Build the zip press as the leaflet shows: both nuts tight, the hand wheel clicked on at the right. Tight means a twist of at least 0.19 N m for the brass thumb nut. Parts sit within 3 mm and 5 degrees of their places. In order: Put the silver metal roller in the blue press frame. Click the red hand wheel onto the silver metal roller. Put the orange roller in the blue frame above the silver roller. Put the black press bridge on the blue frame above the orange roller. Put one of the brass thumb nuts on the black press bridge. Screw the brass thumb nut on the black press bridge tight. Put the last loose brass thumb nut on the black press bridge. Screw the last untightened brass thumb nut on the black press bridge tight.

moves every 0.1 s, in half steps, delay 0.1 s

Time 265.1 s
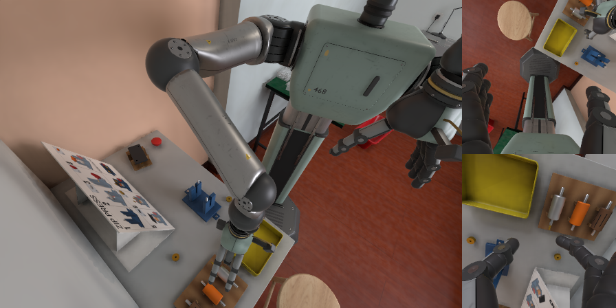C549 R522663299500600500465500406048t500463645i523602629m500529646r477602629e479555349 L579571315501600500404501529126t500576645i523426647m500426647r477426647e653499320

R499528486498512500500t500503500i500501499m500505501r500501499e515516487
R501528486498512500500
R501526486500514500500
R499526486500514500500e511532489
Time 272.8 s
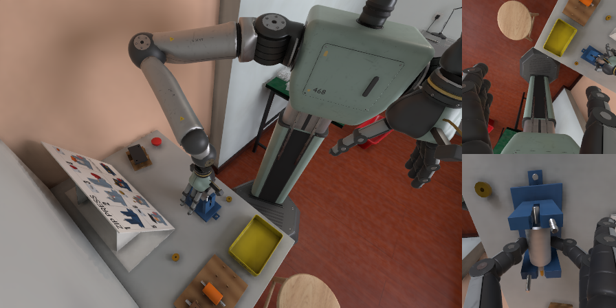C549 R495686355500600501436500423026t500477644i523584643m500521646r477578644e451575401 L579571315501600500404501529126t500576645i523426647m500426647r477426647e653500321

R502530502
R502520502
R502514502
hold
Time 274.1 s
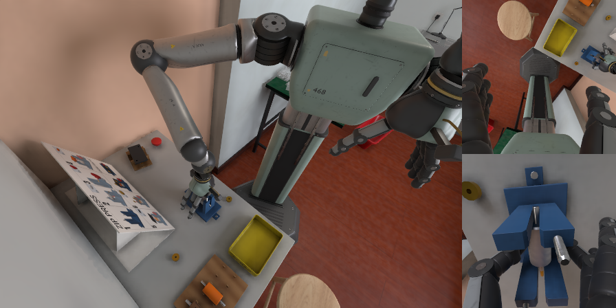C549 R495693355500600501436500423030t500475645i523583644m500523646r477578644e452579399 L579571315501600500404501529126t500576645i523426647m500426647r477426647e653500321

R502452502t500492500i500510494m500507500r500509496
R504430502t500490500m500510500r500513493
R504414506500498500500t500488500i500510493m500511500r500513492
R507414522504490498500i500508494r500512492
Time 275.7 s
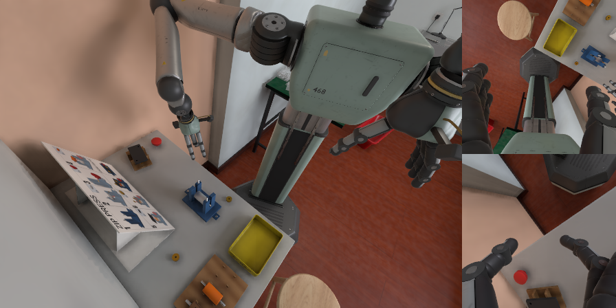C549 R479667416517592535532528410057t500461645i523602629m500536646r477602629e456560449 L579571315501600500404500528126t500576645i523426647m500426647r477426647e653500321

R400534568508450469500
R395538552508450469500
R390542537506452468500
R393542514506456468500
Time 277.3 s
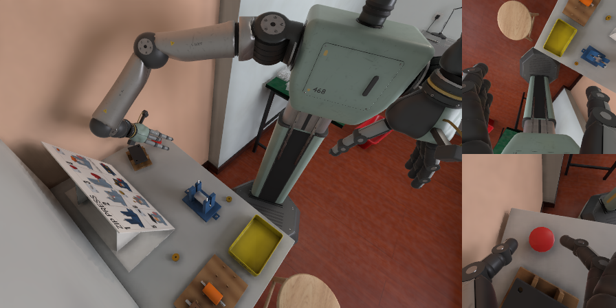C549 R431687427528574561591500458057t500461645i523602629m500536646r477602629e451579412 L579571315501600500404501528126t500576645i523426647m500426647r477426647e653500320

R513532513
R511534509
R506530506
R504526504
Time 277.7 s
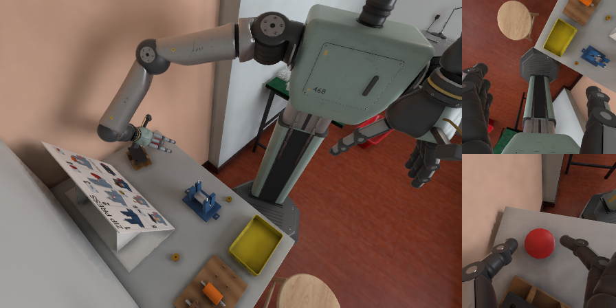C549 R433694429528574561591500458057t500461645i523602629m500536646r477602629e452583411 L579571315501600500404501529126t500576645i523426647m500426647r477426647e653500320

R502520502
R502512502
R504504502
hold
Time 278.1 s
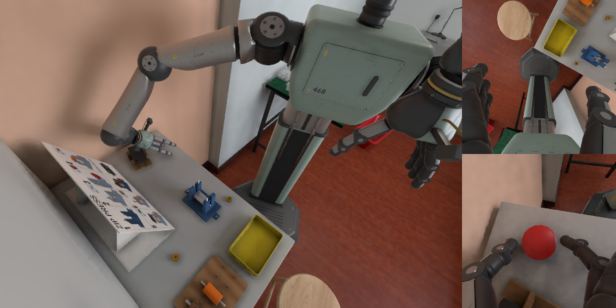C549 R433698430529574561591500458057t500461645i523602629m500536646r477602629e453587408 L579571315501600500404501529126t500576645i523426647m500426647r477426647e653500320

hold
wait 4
R502496500
hold
hold
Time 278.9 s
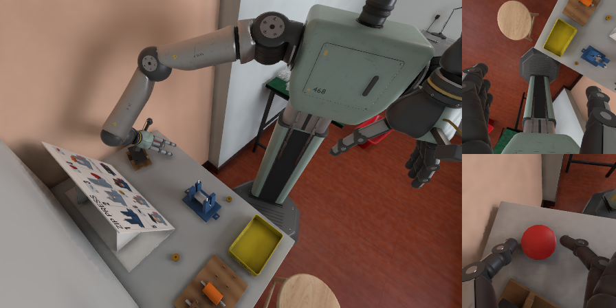C549 R433698429528574561591499458057t500461645i523602629m500536646r477602629e453587408 L579571315501600500404501529126t500576645i523426647m500426647r477426647e653500320

R502498504t500501500m500499500
R502500504500498502500t500504500m500496500
Rt500508500m500493500
R504500502t500510500m500490500
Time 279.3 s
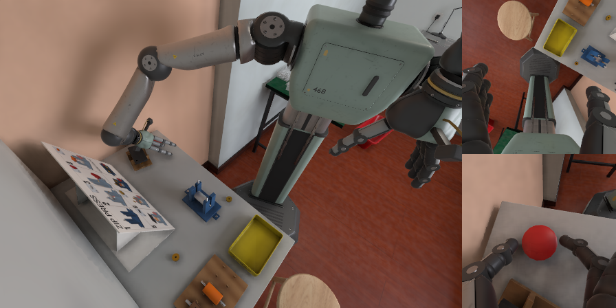C549 R433699430527574561591500459054t500463645i523602629m500535646r477602629e453587408 L579571315501600500404501529126t500576645i523426647m500426647r477426647e653500320

Rt500507499i500499501m500490499r500499501
Rt500501500i500501500m500499500r500501500
R502492502t500511497i500497503m500483495r500497502
R504486502t500522493i500494505m500468488r500495505
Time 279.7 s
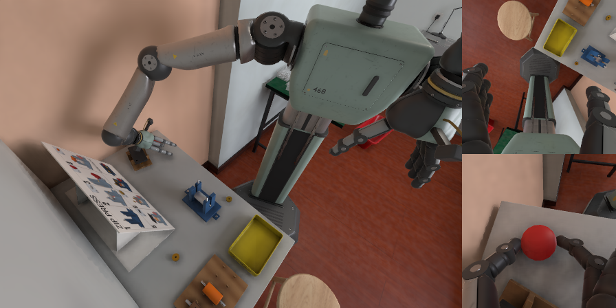C549 R433699430527574561591500459045t500468645i523603629m500530647r477603629e453587408 L579571315501600500404501529126t500576645i523426647m500426647r477426647e653500320

R506474498496500498500t500528490i500492507m500460482r500492506
R510462491492496494500i500493506m500462483r500493505
R521456477479490487500i500494505r500494505
R532458462465484480500t500526491i500494504m500463484r500493504
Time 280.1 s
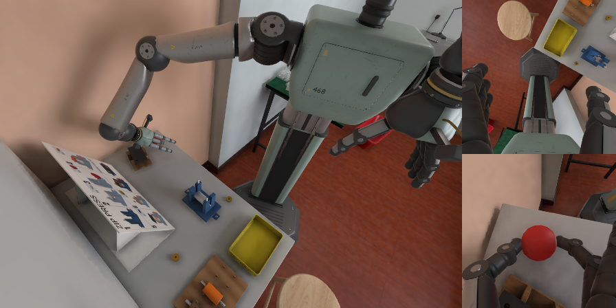C549 R434693428528576558592495461041t500470644i523595636m500528646r477593636e452582413 L579571315501600500404501529126t500576645i523426647m500426647r477426647e653500320

R541466448452478475500t500525492m500463485r500493504
R547476439444472471500i500497502m500464485r500494504
R548480435440470471500t500524492r500493504
R548484433438470476500m500464486r500493504
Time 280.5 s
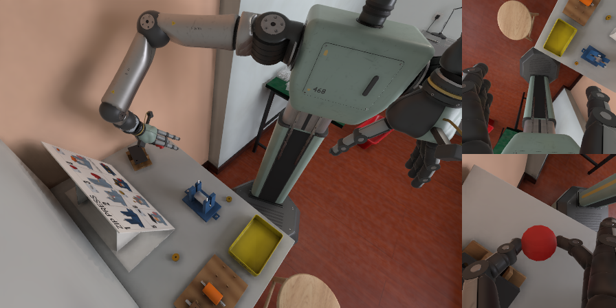C549 R442687417535586537594470481041t500470644i523586642m500529646r477587641e451570428 L579571315501600500404501529126t500576645i523426647m500426647r477426647e653500320

R550486431439468478500r500497502
R550488433437468482500t500524493m500465486r500497501
R550490433435470486500
R550492435433470488500r500499500
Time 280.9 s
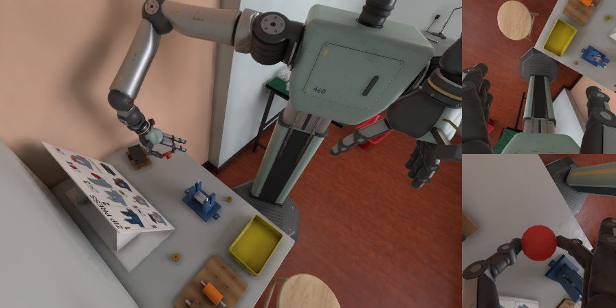C549 R454685400545589502586456527041t500470644i523586642m500529646r477581644e453564438 L579571315501600500404501529126t500576645i523426647m500426647r477426647e653500320

R550496435433470492500t500523493r500498501e510498525
R550498433432470496500
R550504433432472500500
R547510439436476502500
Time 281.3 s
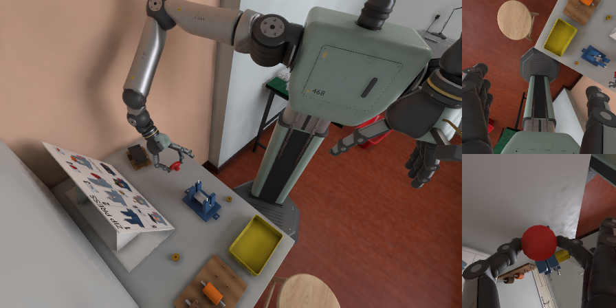C549 R465684384553580471573474564041t500470644i523586642m500529646r477578645e454563444 L579571315501600500404501529126t500576645i523426647m500426647r477426647e653500321

R541522451448484503500
R532534462464490502500e487530453
R523538477480494501500
R515534489
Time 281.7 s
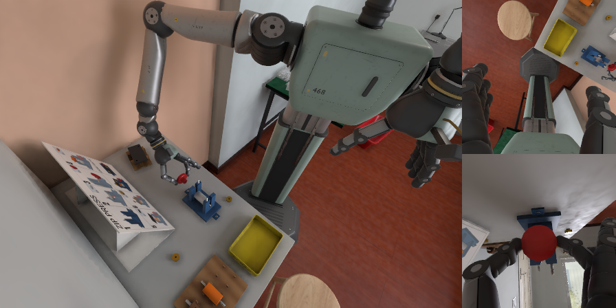C549 R473689373557567453564499577041t500470644i523587642m500529646r477578645e453567439 L579571315501600500404501528126t500576645i523426647m500426647r477426647e653500321

R510520497498500500500
hold
hold
hold
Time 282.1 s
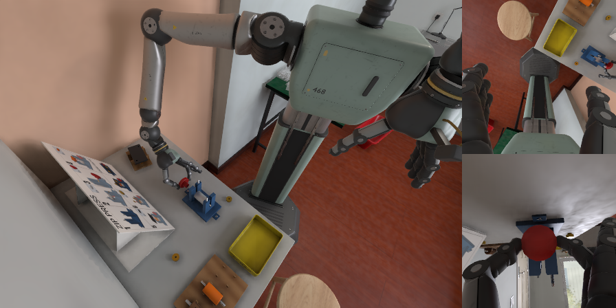C549 R474693372557567452564500577041t500470644i523587642m500529646r477578645e452570434 L579571315501600500404501529126t500576645i523426647m500426647r477426647e653500320

R506500498500500502500
R510502493
R514502491
R516502493
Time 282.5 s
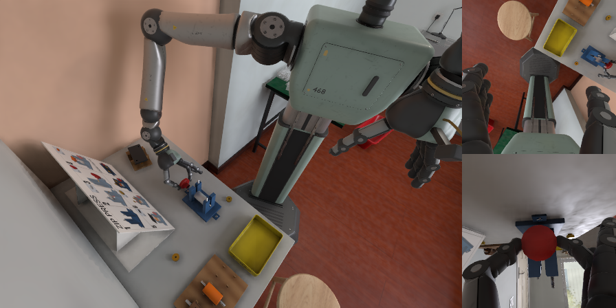C549 R475694371557567452564500577041t500470644i523587642m500529646r477578645e452571433 L579571315501600500404501529126t500576645i523426647m500426647r477426647e653500320

R516500493
R516498491
R515498489
R515498489
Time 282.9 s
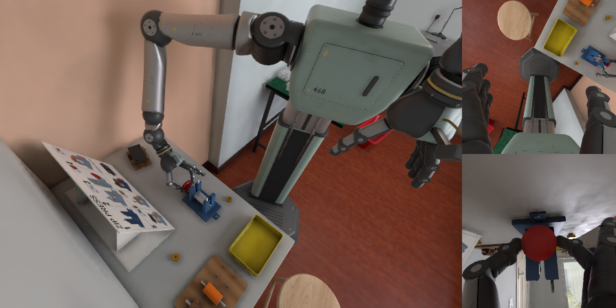C549 R478694369557567452564500577041t500470644i523587642m500529646r477578645e452571433 L579571315501600500404501529126t500576645i523426647m500426647r477426647e653500320

R515498489
R516498491
R514498493
R512498493
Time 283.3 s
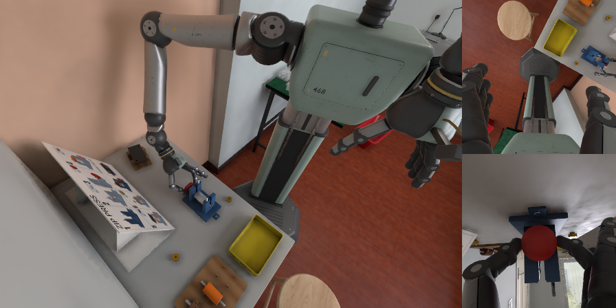C549 R481694367557567452564500577041t500470644i523587642m500529646r477578645e452572432 L579571315501600500404501529126t500576645i523426647m500426647r477426647e653500320

hold
hold
hold
R504500498
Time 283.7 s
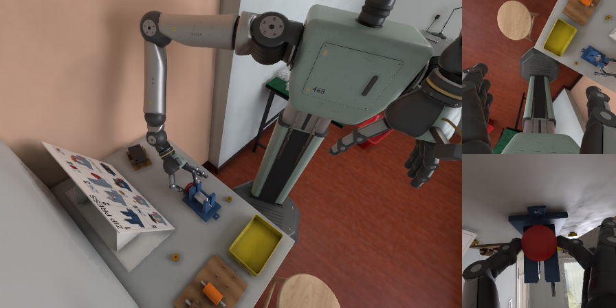C549 R481694367557567452564500577041t500470644i523587642m500529646r477578645e452572432 L579571315501600500404501529126t500576645i523426647m500426647r477426647e653500320

R500500502
R496500504
R494500506
R494500506
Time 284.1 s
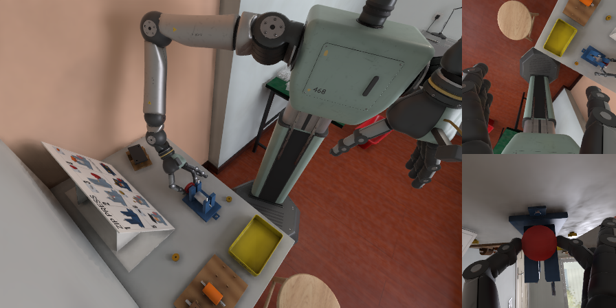C549 R481694367557567452564500577041t500470644i523587642m500529646r477578645e452572432 L579571315501600500404500528126t500576645i523426647m500426647r477426647e653500320

hold
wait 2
Rt500517495m500473491
R500500502t500506499i500501500m500490498
Rt500499500m500500501
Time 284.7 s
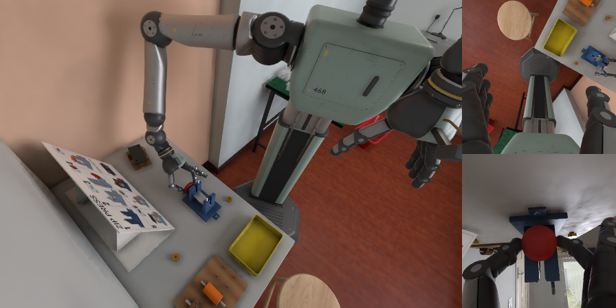C549 R480694367557567452564500577041t500470644i523587642m500529646r477578645e452572432 L579571315501600500404500528126t500576645i523426647m500426647r477426647e653500320

R502500502m500501500
Rt500499500
R502496502t500499500i500498501m500500499
R496490506t500497500m500502500
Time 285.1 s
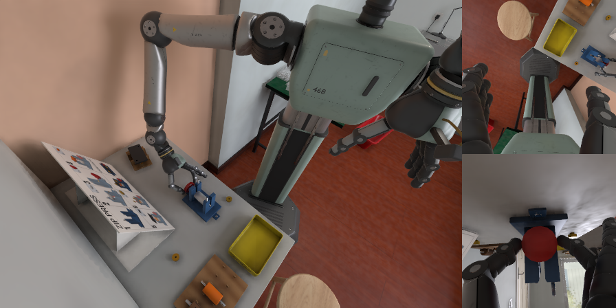C549 R480694367557567452564500577046t500468644i523587641m500531647r477578645e452572432 L579571315501600500404501529126t500576645i523426647m500426647r477426647e653500320

R491480511t500494500i500505497m500505500r500508496
R485460515502500502500t500494500i500511492m500505500r500514492
R483438509504500506500t500496500i500511492r500514492
R493418490509500510500i500506496r500513491
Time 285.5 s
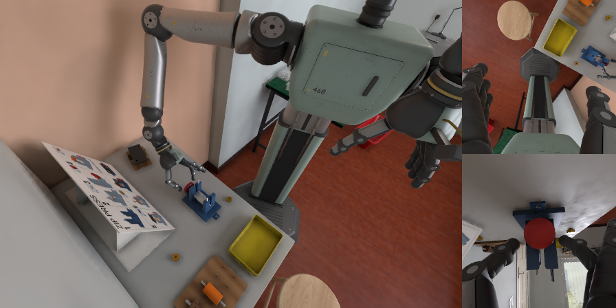C549 R477688370556568453564500577055t500463645i523593637m500536646r477587641e452568436 L579571315501600500404501529126t500576645i523426647m500426647r477426647e653500320

R510402469511498513500i500505496r500512491
R523400445513498517500r500510492
R532412424517498519500i500506494
R540434403517498519500i500506495
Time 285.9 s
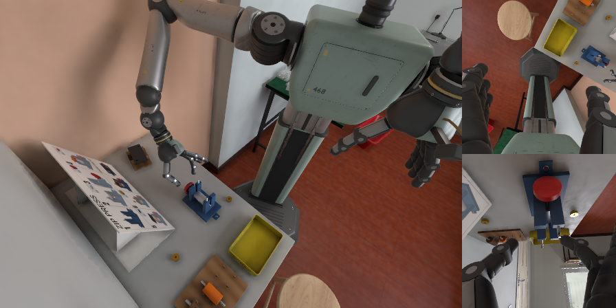C549 R479668361548578459564501577057t500462644i523597634m500537646r477600631e456559447 L579571315501600500404501528126t500576645i523426647m500426647r477426647e653500320

R544456391517498519500
R547478383517500519500
R547496381515500521500e478544357
R549512381515498521500e490536336
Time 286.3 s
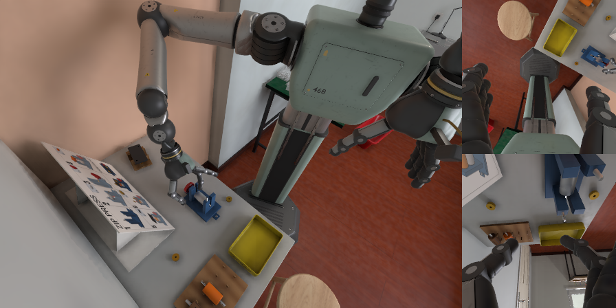C549 R487661340537587469563500577057t500462644i523603629m500537646r477602630e451565431 L579571315501600500404501528126t500576645i523426647m500426647r477426647e653500320

R549524383517500519500e510534321
R549534385517500521500e529530320
R547542387515500521500
R546548389515500521500
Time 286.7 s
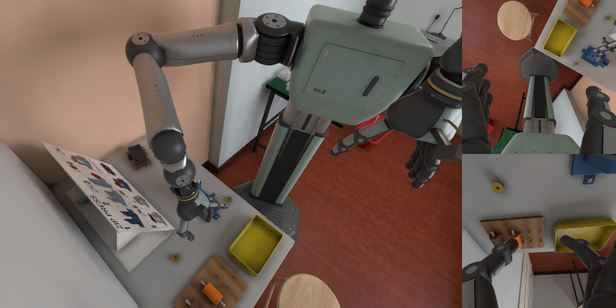C549 R498667311522596482563500578057t500462644i523603629m500537646r477602630e453573394 L579571315501600500404501529126t500576645i523426647m500426647r477426647e653500320

R546550391515498521500
R544550397515498519500
R540552401513500519500
R535548414511500517500
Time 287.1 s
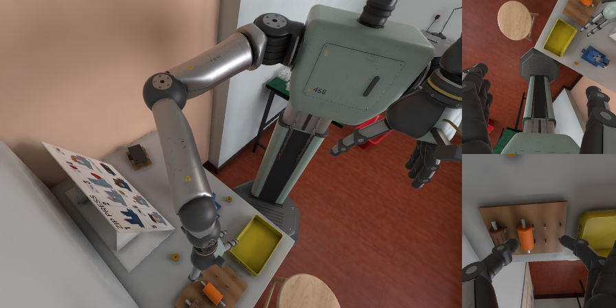C549 R507678288508599494562500579057t500462644i523603629m500537646r477602630e471578359 L579571315501600500404501529126t500576645i523426647m500426647r477426647e653499321

R532540428511500513500
R519524457505500510500
R507508486
R498500502
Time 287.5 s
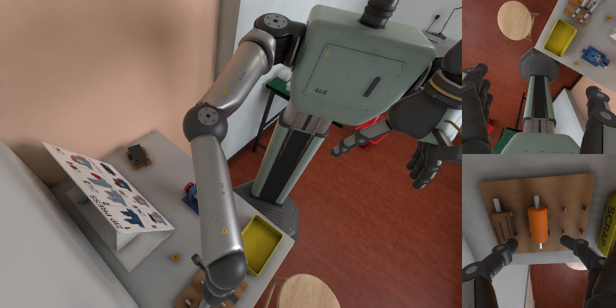C549 R512686275499600500562500579057t500462644i523603629m500537646r477602630e496582340 L580571315501600500404500529126t500576645i523426647m500426647r477426647e653499321

hold
R498498504500500500500
hold
R502502502t500503500m500497500
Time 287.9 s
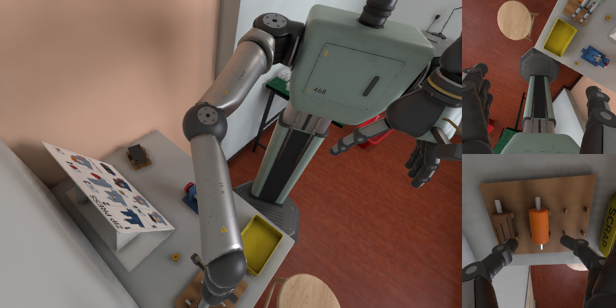C549 R512686275499600500562500579057t500462644i523603629m500537646r477602630e496583340 L579571315501600500404501529126t500576645i523426647m500426647r477426647e653499321

R500508504t500505500m500495500
R498516506
R496522506500500498500t500505500m500495500
R496526508t500504500m500495500
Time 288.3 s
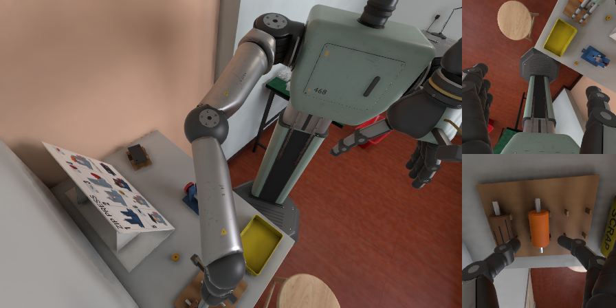C549 R512688275499600500562500579050t500465645i523603629m500533646r477602630e497584340 L580571315501600500404500528126t500576645i523426647m500426647r477426647e653499321

R498528506t500501500m500498500
R500528504t500508498i500498501m500487497r500498502
R502526504t500502500i500499500m500498500r500501499
R500518504t500504500m500494499r500500501
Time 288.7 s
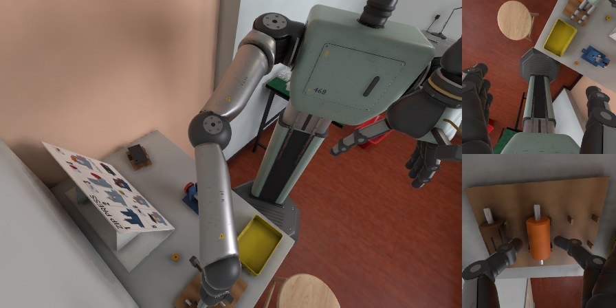C549 R511695276500600500562500579037t500470644i523601630m500525645r477602630e499587340 L579571315501600500404500529126t500576645i523426647m500426647r477426647e653499321

R500506502t500499501i500502499m500504501r500501499
Rm500503501
hold
Rr500503498
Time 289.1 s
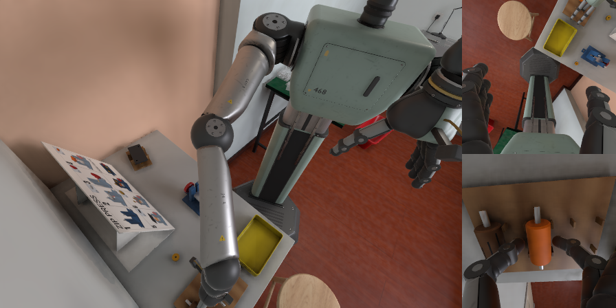C549 R511697276500600500562500579037t500471645i523603629m500526646r477601631e500589340 L579571315501600500404500529126t500576645i523426647m500426647r477426647e653499321

hold
Rr500502498
R502498504
hold
R500498504
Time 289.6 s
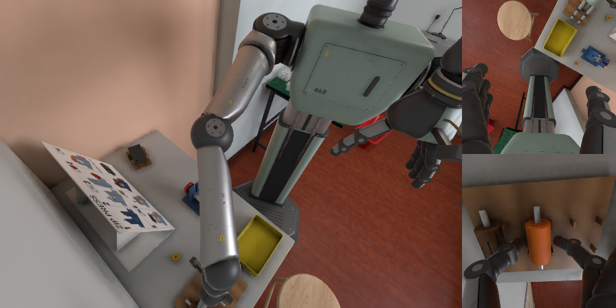C549 R511697276500600500562500579039t500471645i523603629m500527647r477603629e500589340 L579571315501600500404500529126t500576645i523426647m500426647r477426647e653499321

R500498504
hold
Rt500501500m500499500
Rt500504500m500496500
R502498504500502500500t500505500m500495500
Rm500495500
R502498502t500504500m500495500
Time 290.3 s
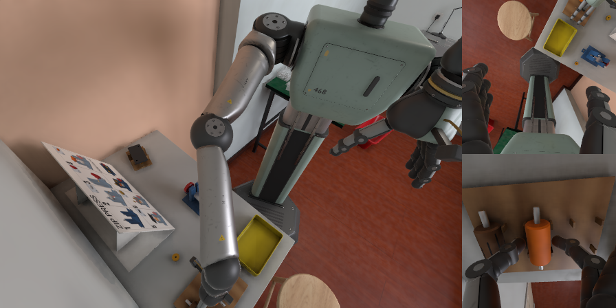C549 R511697276500600500562500578033t500473645i523603629m500524647r477603629e500589340 L579571315501600500404500529126t500576645i523426647m500426647r477426647e653499321

R502498502t500504500
Rt500507498i500499501m500489496r500499501
R502492504t500516494i500496503m500475489r500494505
R502486504t500521491i500494505m500468484
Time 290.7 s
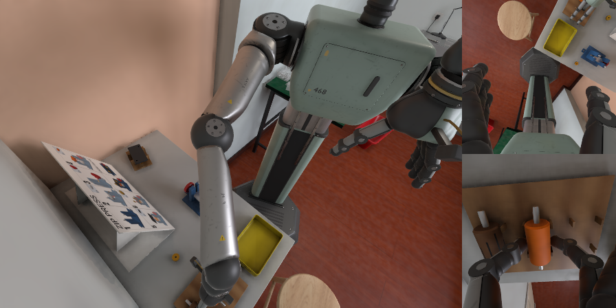C549 R511697276500600500562500578028t500476645i523603629m500522647r477602629e500589340 L579571315501600500404500529126t500576645i523426647m500426647r477426647e653499321

R499470510t500519492i500494505m500471487r500494505
R497454522t500519493i500494505r500494505
R491442549i500494505r500494505
R486440577i500493505m500472488r500493505e413464547
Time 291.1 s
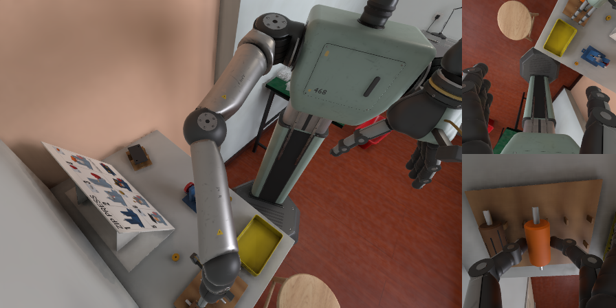C549 R511691278500600500562500578025t500477644i523596635m500520646r477596635e494586342 L580571315501600500404500529126t500576645i523426647m500426647r477426647e653499320

R482442599i500494504
R481442615
R479444619502502500500i500496502r500496502
R479448621502502500500i500496502r500496502e429462582
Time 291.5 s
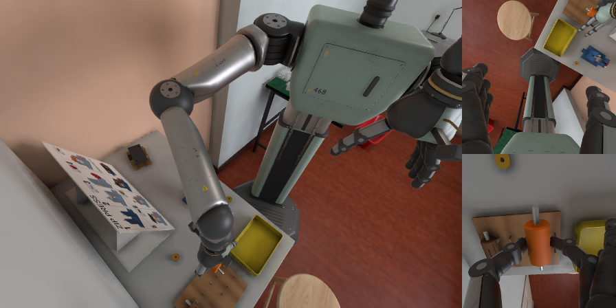C549 R507679297500600499562501578025t500477644i523589640m500520646r477589640e473578357 L579571315501600500404500529126t500576645i523426647m500426647r477426647e653499320

R481454621i500496502r500496502e439458582
R481456625i500495502r500495502e443464591
R479464627e452476597
R477472628502502500500i500495502r500495502e460472599
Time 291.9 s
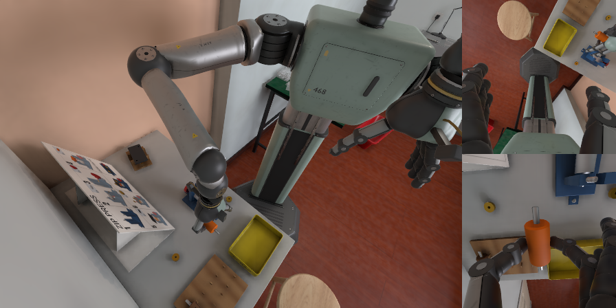C549 R502669323499600499563501578025t500477644i523584642m500520646r477584642e458571377 L579571315501600500404500529126t500576645i523426647m500426647r477426647e653500320

R481492619t500518493i500496502r500496502e469482594
R484512605e479494585
R488526577
R495532544
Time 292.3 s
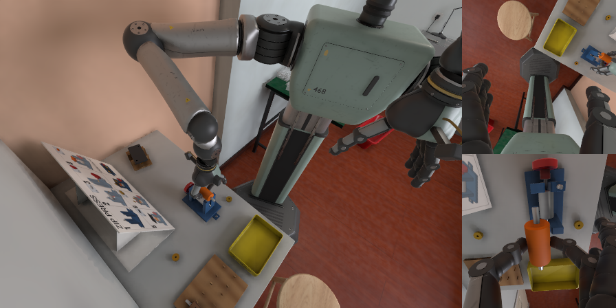C549 R497667349499600499564501577025t500477644i523579645m500520646r477579645e451567399 L579571315501600500404500529126t500576645i523426647m500426647r477426647e653499320

R499524522
hold
hold
hold
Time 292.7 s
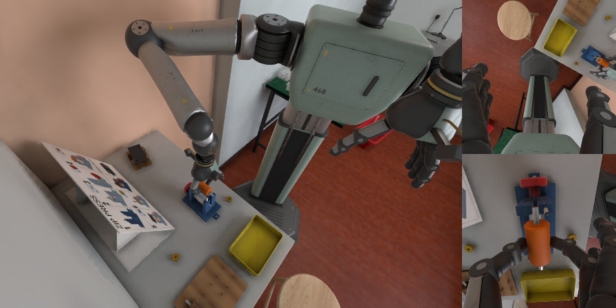C549 R496672355499600500564500577025t500477644i523578645m500520646r477578645e450568403 L579571315501600500404501528126t500576645i523426647m500426647r477426647e653500320

R500498502500502498500
R500502502
R500506500
R498508500498500500500
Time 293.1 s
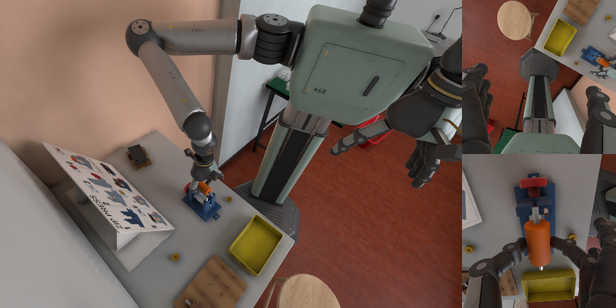C549 R495672355500600500564500577025t500477644i523578645m500520646r477578645e450568404 L579571315501600500404501529126t500576645i523426647m500426647r477426647e653500320

R498510500
R500512500
R502512500
R502510502
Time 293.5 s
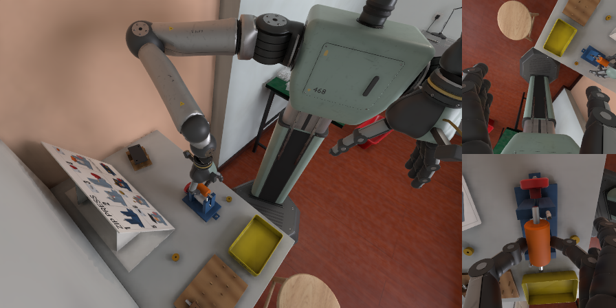C549 R495675355501600499564500577025t500477644i523578645m500520646r477578645e450569404 L579571315501600500404501529126t500576645i523426647m500426647r477426647e653500320

hold
hold
hold
R502504502
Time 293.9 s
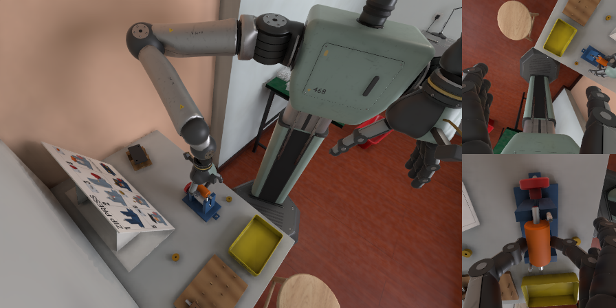C549 R495677355501600499564500577025t500477644i523578645m500520646r477578645e450570404 L579571315501600500404501529126t500576645i523426647m500426647r477426647e653500320

R502510502
R502518502
R502522502
R502522502
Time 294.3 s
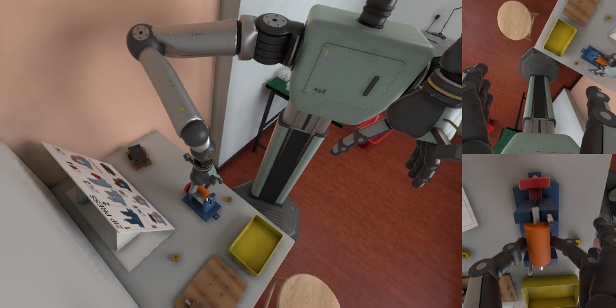C549 R495679355501600499564500577025t500477644i523578645m500520646r477578645e451571403 L579571315501600500404501529126t500576645i523426647m500426647r477426647e653500320

R502520500
R502516502
R502508502
R502502500
